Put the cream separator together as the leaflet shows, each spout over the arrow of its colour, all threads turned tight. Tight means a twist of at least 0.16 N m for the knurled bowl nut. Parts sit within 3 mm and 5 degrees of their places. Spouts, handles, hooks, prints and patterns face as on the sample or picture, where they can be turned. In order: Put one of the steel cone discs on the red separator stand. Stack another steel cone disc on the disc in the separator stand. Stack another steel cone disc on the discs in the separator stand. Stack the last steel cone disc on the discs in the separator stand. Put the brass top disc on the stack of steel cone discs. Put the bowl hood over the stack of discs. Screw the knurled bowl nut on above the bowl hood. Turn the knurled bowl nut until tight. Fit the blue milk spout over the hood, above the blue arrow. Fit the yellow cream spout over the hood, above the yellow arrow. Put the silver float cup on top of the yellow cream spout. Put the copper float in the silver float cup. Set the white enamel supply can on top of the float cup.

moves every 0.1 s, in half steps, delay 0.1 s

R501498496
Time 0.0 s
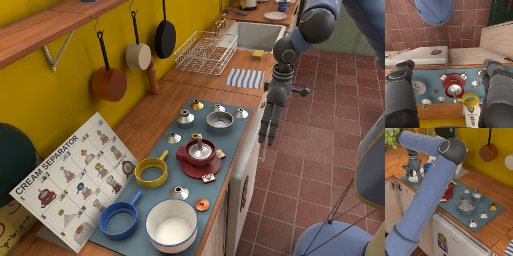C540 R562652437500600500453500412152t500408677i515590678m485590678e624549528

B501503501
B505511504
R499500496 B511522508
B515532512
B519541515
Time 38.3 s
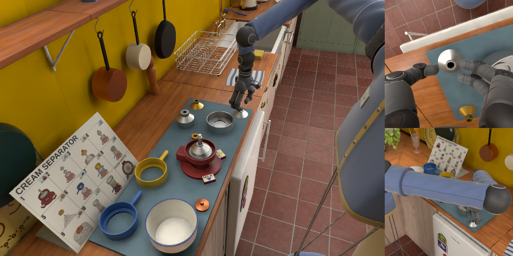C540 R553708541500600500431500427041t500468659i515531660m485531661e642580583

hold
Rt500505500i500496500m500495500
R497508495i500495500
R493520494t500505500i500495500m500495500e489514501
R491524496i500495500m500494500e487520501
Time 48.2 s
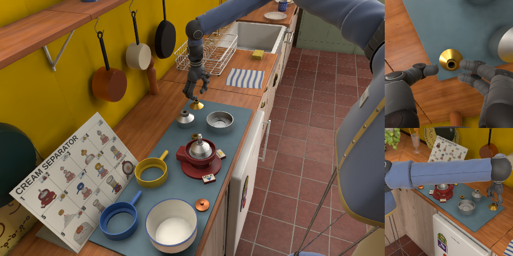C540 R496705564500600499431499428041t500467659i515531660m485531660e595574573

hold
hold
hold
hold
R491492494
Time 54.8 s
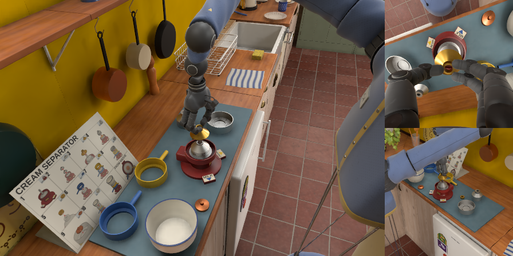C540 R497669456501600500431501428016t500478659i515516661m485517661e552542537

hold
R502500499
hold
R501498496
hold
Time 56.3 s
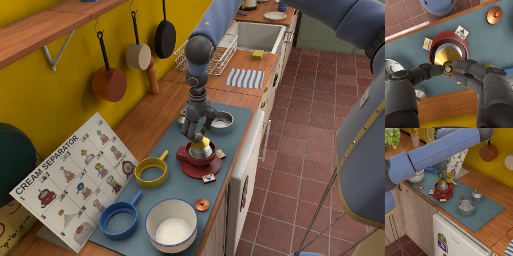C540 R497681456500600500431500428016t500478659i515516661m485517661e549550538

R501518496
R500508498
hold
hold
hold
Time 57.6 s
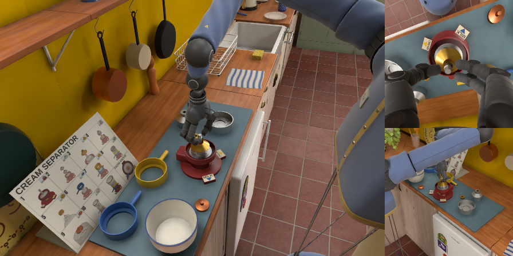C540 R497681456500600500431500427031t500471659i515524661m485524661e549551538

R491446543500466500500e538464520
R481474576500442498500e545478534
R478494589500430498500i500501501e541478527
R479504585500426498500e534480521
R480504580500422500500e532486520
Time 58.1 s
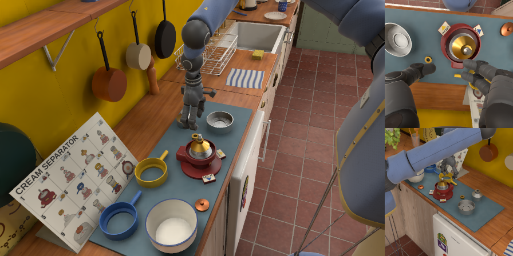C540 R493672472501600500469500405056t500460665i515539666m485539667e559541543

R484506574502420500500e528492519
R484504572502422500500t500499501e523494516
R485504570502422500500t500499501e521494514
R483504570500422500500e518494511
R482504572500422500500e515494508
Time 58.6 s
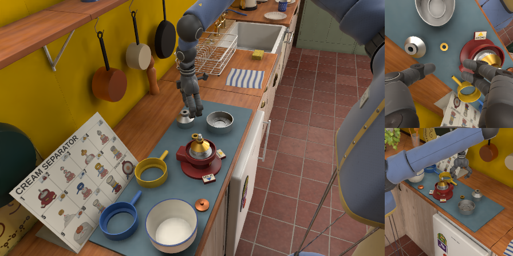C540 R488675493501600500541499409057t500460665i515539666m485539667e566538547

R482506574502422500500e513494507
R483506576502422500500e511494505
R482514582500422500500e507502506
R480530588500422500500e499508504
R483554578501434502500e492540515
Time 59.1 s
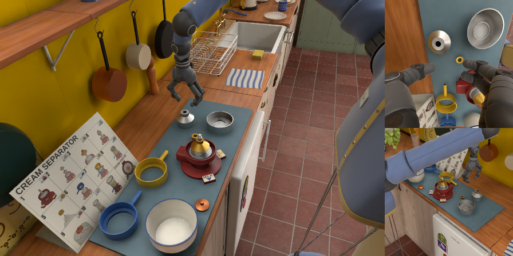C540 R483678515501600499591499459057t500460665i515539666m485539667e570536549

R487570552501460502500e496584534
R495570528502482500500e498604541
R500554510502494500500e502588533
R502530499e500556518
R503510495
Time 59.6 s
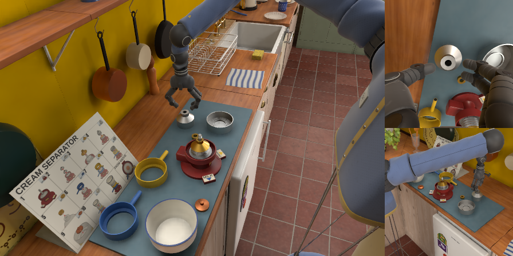C540 R480695526501600500599499485057t500460665i515539666m485539667e569553556

hold
hold
hold
R499510498500500502500t500505494i500495494m500495494e499522506
R499522496t500506493e500538510
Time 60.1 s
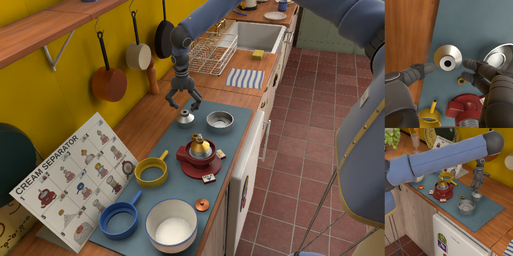C540 R480695526500600500599500485056t500460665i515538666m485539666e570556557

R501528496t500504495i500496495m500496495e499552512
R499526496i500497498m500496498e499554512
R500518498i500495499e500548510
R503510497t500501500i500495500m500495500e504532509
R501504496t500502500i500495500m500495500e501522504
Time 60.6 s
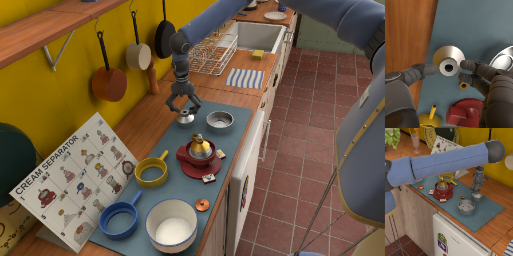C540 R480702526500600500599500485043t500465659i515530660m485531660e570566560

R501500496t500503500i500495500m500495500
Rt500504500i500495500m500495500
Rt500506500i500495500m500495500
Ri500499500m500495500
Rt500504500i500501500m500495500
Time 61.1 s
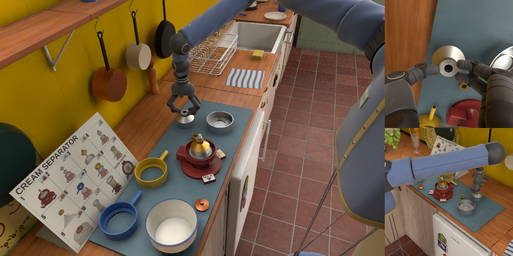C540 R480703526500600500599500485031t500471659i515524660m485523660e570568560

Rt500500499i500499500m500499500
Rt500503498i500496498m500497498
Rt500506497i500493498m500495497
Ri500494498
Rt500507498i500493498m500494498
Rt500508497m500493497
R500496498
R500486498i500492497
R501472496
R502450492500494500500t500509496m500492496
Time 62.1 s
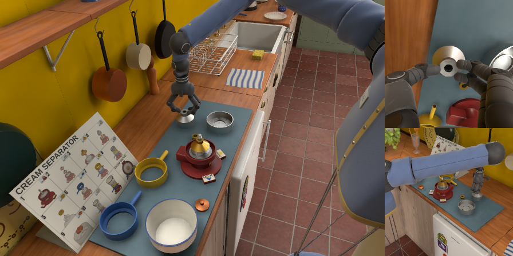C540 R480702526500600500599500485030t500471659i515524660m485522660e571568560

R505430487500486500500i500492497
R509414473500466500500t500510495e508450494
R513406456500444498500e503438486
R516414436500424498500e497440481
R520426420499412498500i500491496e493444478
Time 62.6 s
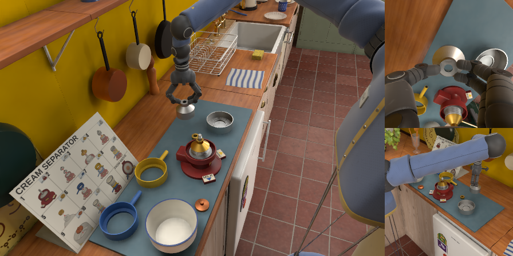C540 R482682519499600500599501517030t500471659i515524660m485522660e574556559

R521438415499406498500e488448474
R522448413500404498500e486454474
R523452413500402500500e485452469
R523454415498402500500e487454470
R523452415499404498500e483456467
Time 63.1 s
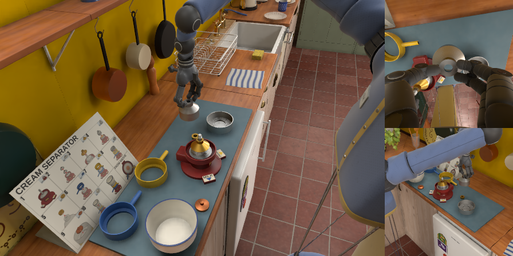C540 R487668497499600500548500588030t500471659i515524660m485522660e571541552

R523452413499404498500e484456465
R524450409498402500500e485452461
R525450407498406500500e483452459
R524448403500412500500
R525454405500422498500
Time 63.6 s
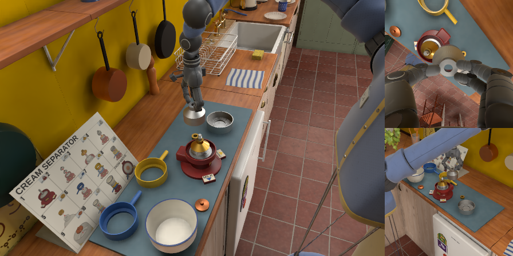C540 R494656473499600500462500592030t500471659i515524660m485522660e567527542

R523486417499444498500
R519518431498464500500
R512534462498484500500
R506532485e483520496
R503518497
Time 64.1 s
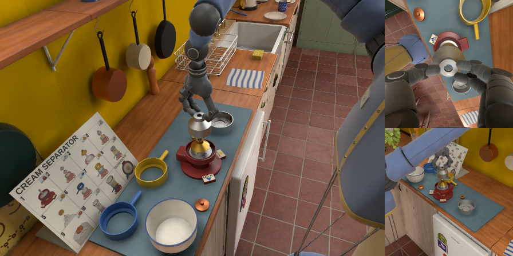C540 R498657457500600500430500571030t500471659i515524660m485522660e560523532

hold
hold
hold
hold
hold
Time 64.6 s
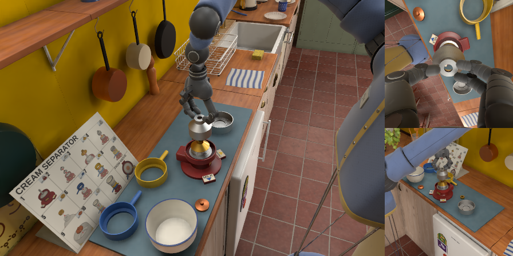C540 R498659457500600500430500572030t500471659i515524660m485522660e559524532

R501496496
hold
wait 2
R501512496
R501526496
R501538496
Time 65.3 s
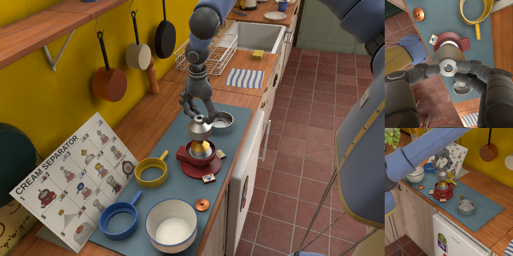C540 R498659456500600500430500572030t500471659i515524660m485522660e558524532

R501540496
R501542496
R503542497
R502542499e484528500
R503542497
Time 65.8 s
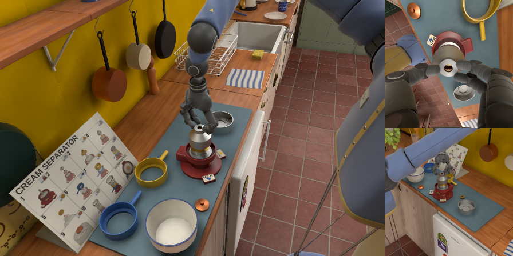C540 R498671456500600500430500572030t500471659i515524660m485522660e553532532

R501540496
R503536497
R502526499
R503516497
hold
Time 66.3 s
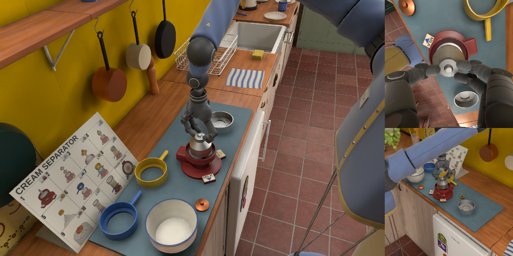C540 R498682456500600500430500572030t500471659i515524660m485522660e549538532

R503500495
hold
hold
R503498497t500507497i500493498m500493497
R503500497t500503499i500498499m500498499
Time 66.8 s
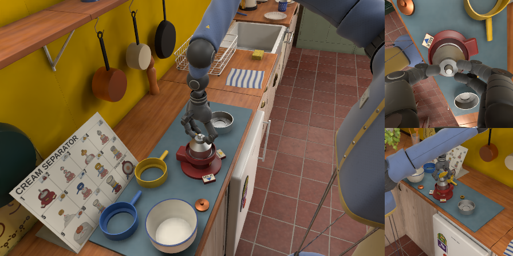C540 R498683456500600500430500572030t500471659i515524660m485522660e549539532

R503498497t500499500i500501500m500501500
R503494497t500498500i500502500m500502500
R503484497t500496500i500504500m500504500
R501472496t500495500i500505500m500505500
R500452498502500500500t500494500i500507500m500509500
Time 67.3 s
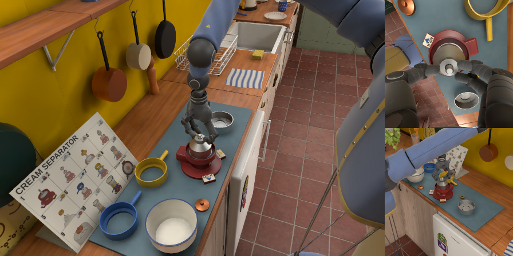C540 R498682456500600500430500572034t500469659i515526661m485524661e549539532

R501440506t500497500e524462504
R496448532500508500500e536470519
R492472558500518500500
R490508576500524500500
R490538584500528498500i500500499m500500499
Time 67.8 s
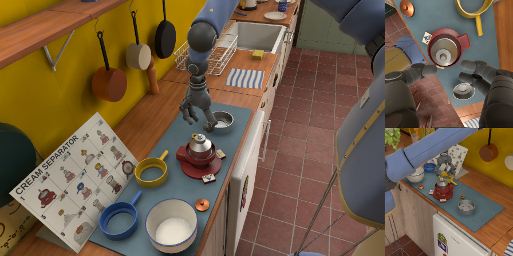C540 R497671463500600500435500576046t500465659i515533661m485533661e557532536

R490556584500532498500
R489556578502532500500
R492558576501532502500e526574554
R493560570501530502500e522582551
R494572565502528500500
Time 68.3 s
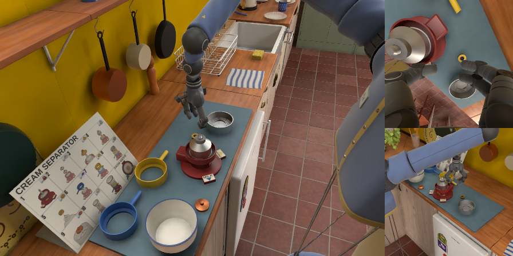C540 R494683483501600499456501590046t500465659i515533660m485533660e563545548

R493578552502522500500
R496578532502514500500
R500572516501506502500
R501554504
R502534500e497538505
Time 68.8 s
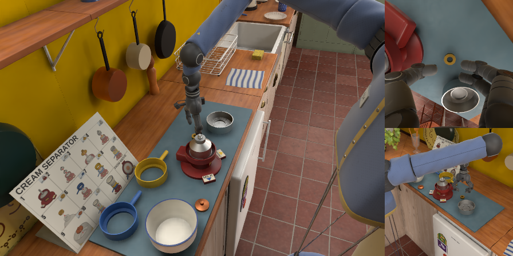C540 R492706498501600500475501597046t500465659i515533660m485533660e564562554

R502514499e501530506
hold
R501498496
R501498496
R501498496t500503500i500496500m500496500
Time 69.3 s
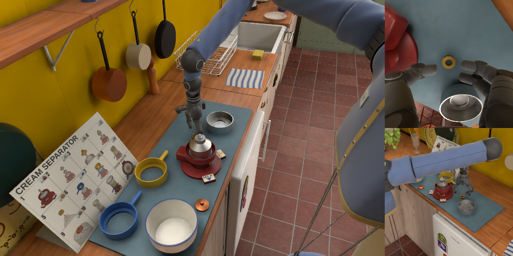C540 R492711499500600500475500597046t500465659i515533660m485533660e563567555

R499508498t500504500i500495500m500495500
R499520498
R499526498t500505500i500495500m500495500
R501524496t500505500i500495500m500495500
R501520496i500495500m500495500
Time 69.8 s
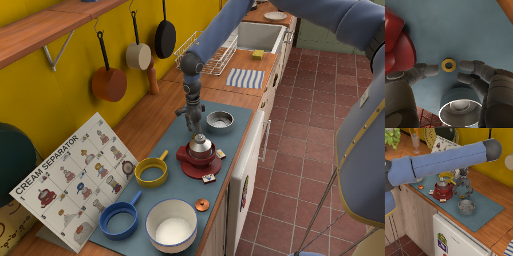C540 R492714498500600500475500597038t500468659i515528660m485528660e562569555

R500510498t500503500i500495500m500495500
R500504498t500503500i500495500m500495500
Rt500503500i500495500m500495500
Rt500499500i500495500m500501500
Rt500502499i500499499m500498499
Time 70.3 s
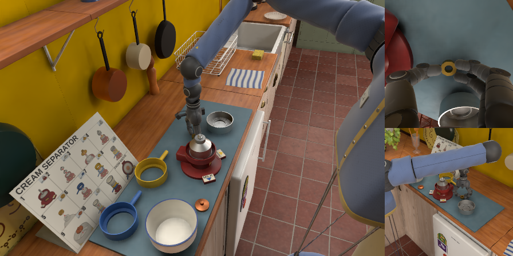C540 R492718498500600500475500597025t500473659i515521660m485522660e561572554

Rt500505497i500497498m500496498
Rt500508496i500496497m500494497
Rt500507497i500496498m500495498
Ri500495498
Rm500494498
hold
R502496499
R502486499
R501474496
R499452494500498500500t500509496i500493497m500493497
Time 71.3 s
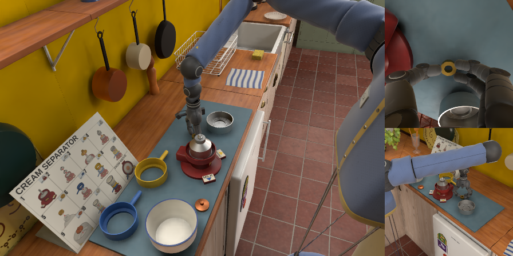C540 R492718499500600500475500597025t500474659i515521660m485522660e562571555

R503430488500496498500
R504412474500488498500e506448493
R504402458500480500500e500438484
R507404440500472500500
R510412424500468500500
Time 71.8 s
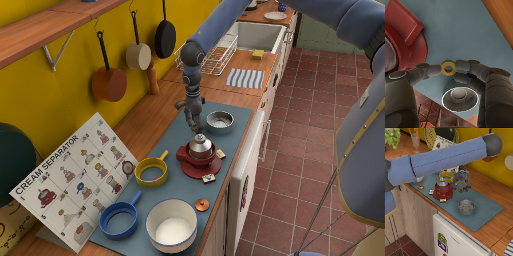C540 R492702495500600500469500595025t500474659i515521660m485522660e564559554

R513422415500466498500
R512430410500466498500
R510432408500468498500e470452455
R513434406500470498500e470452454
R514444411499476498500e473464458
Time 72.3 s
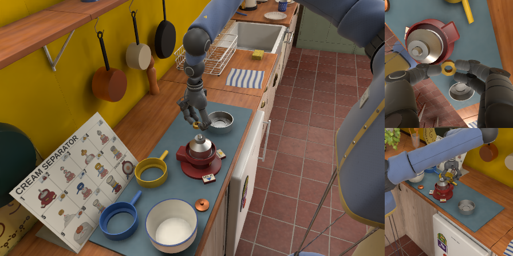C540 R495679472500600500440499580025t500474659i515521660m485522660e558545544

R513464423498482500500e476478465
R508496450498490500500
R504520476
R501520494
hold
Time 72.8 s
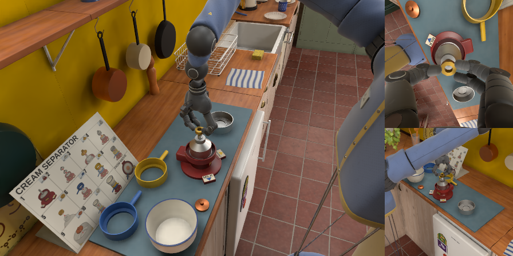C540 R497673456500600500429500571025t500474659i515521660m485522660e552540535

hold
hold
hold
hold
R501504496
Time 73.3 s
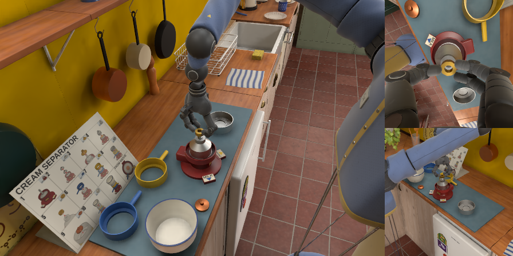C540 R497674456500600500429500571025t500474659i515521660m485522660e551540536

R501510496
R501510496
R501510496
R503510497
R503510497
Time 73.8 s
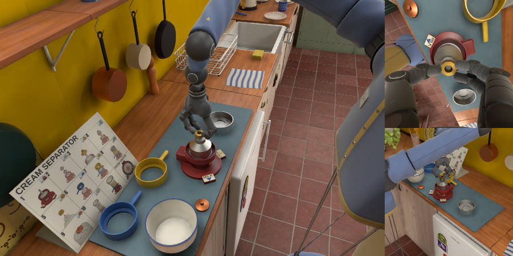C540 R497677456500600500429500571025t500474659i515521660m485522660e550542535

hold
hold
hold
R501502496500524500500
R501502496502552500500
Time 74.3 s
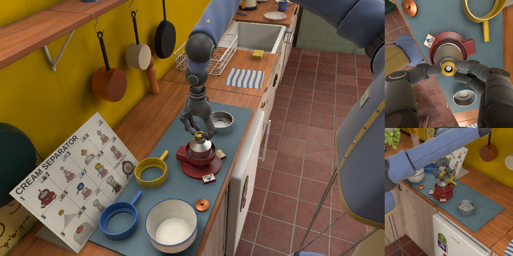C540 R497678456500600500431500572025t500474659i515520660m485522660e550543536

R503500497502576500500e498522508
R503502497500590500500
R503502497500596500500e502526515
R503500497500596500500
R503500495500598500500e501522511
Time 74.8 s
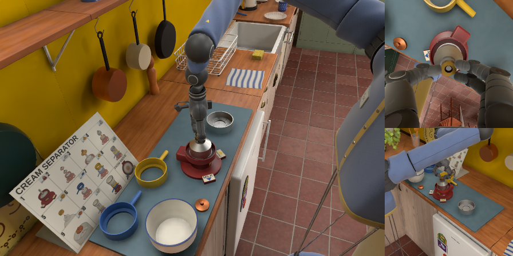C540 R497678456500600500499500600025t500474659i515521660m485522660e550548538

R503502495500598500500
R503502495502598500500
R503500495502598500500e500526510
R503500495500596500500
R504502493500596500500e501524511
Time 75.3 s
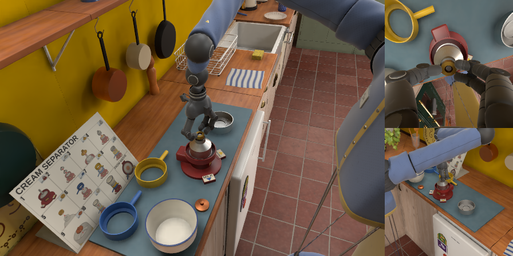C540 R497679456500600500572500570025t500474659i515521660m485522660e550553540

R504502493500598500500e501520506
R502502492500596500500e501520506
R502500492502598500500e500526510
R502500492502598500500e498526508
R500502492500598500500e499524506
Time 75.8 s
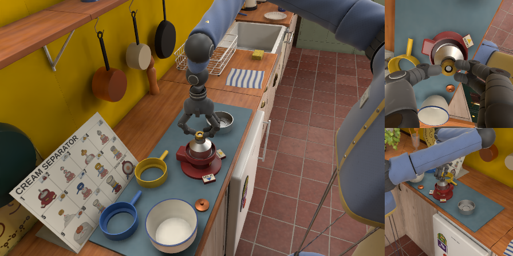C540 R498679456500600500598500479025t500474659i515521660m485522660e550557542

R500500492500596502500e501518504
R500500492500598502500
R500502492500598500500
R498502493500598500500e499524506
R498500493500598500500
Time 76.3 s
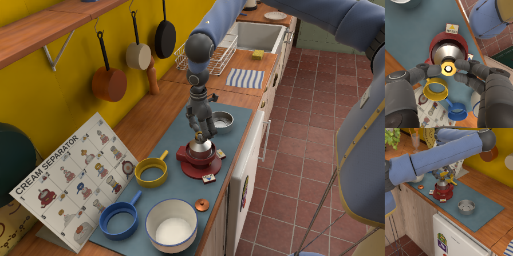C540 R498679456500600500552500415025t500474659i515520660m485522660e550562543

R498500493500596500500e499522504
R497500495500596500500e501518504
R497500495500596500500e501486496
R499500496500594500500e501476494
R499500496500594502500
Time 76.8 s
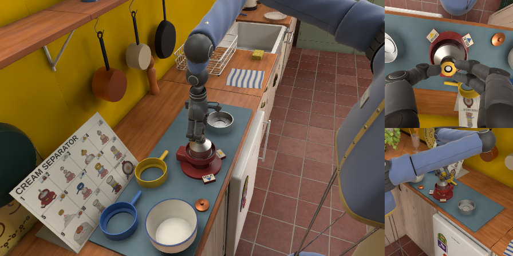C540 R498679456500600500459500409025t500473659i515520660m485521660e550563543

R499500496500596502500
R499500498500598500500e501524506
R499500498500598500500
R501500496500594502500e503506503
R500500498500580502500e505466495
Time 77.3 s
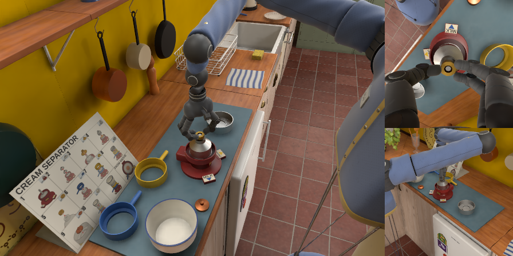C540 R497679456500600500403500475025t500473659i515520660m485521660e550565543

R500500498500562500500e502442484
R501500496500534500500
hold
Re502496500
hold
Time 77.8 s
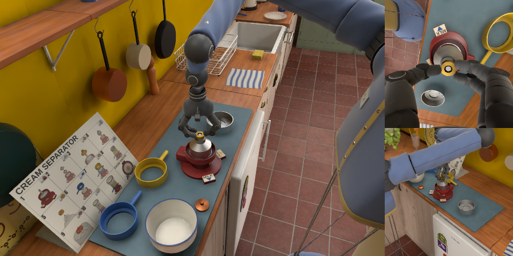C540 R497679456500600500401500511025t500473659i515520660m485521660e550557541

hold
R501496496
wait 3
R501500496500498500500t500507497i500495498m500494497
R501500496500492500500t500503499i500498499m500498499
R501502496502478500500t500499500i500501500m500501500
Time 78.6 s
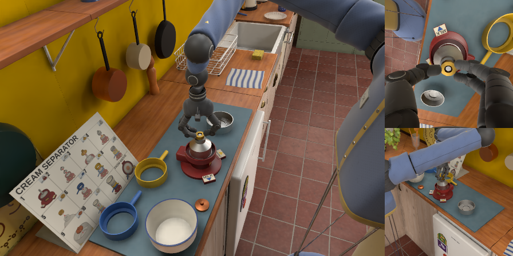C540 R497679456500600500400500510025t500473659i515520660m485521660e550556541

R501502496502460500500t500498500i500502500m500502500
R501500496500436500500t500496500i500504500m500504500e500494498
R500498498500416500500t500495500i500505500m500505500
R502498499500406500500t500496500i500506500m500505500e503484497
R503498497500404500500t500499500
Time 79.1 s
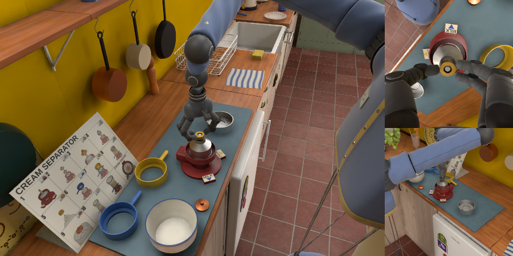C540 R497679456500600500410500457034t500469659i515525660m485526660e550554540

R503498497500404500500t500501500i500503500e501482494
R503498497500406500500t500502500
R501496496500404500500e501482494
R503498497500404498500
R502498499500404500500
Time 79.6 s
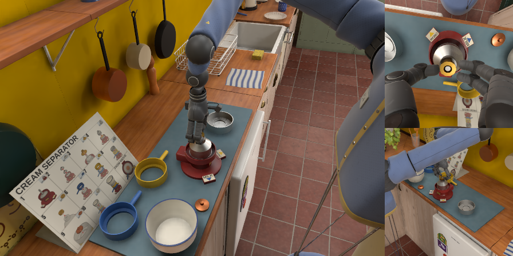C540 R497679456500600500477500403036t500470659i515528660m485528660e550548538

R502498499500406500500e501484494
R502498499500406500500
R501496496500404500500e499480487
R501498496500404500500
R501496496500404500500
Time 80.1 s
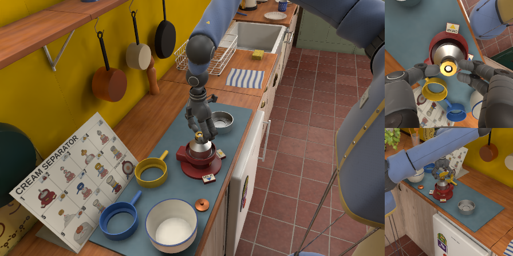C540 R497679456500600500561500421036t500470659i515528660m485528660e550543535

R502498499500404500500e502480492
R502498499500404500500
R502496499500406500500
R502498499500406500500e499484487
R500498498500404500500
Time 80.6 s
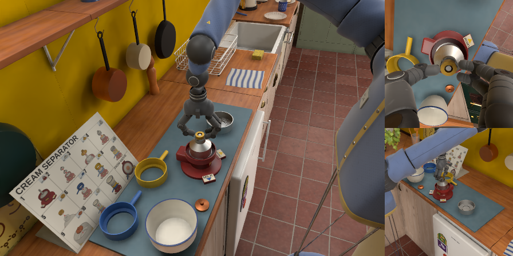C540 R498680456500600500600500498036t500470659i515528660m485528660e550538532

R500498498500400500500
R501498496500400500500e499482487
R500496498500402500500
R500496498500400500500e500478484
R502498499500400500500
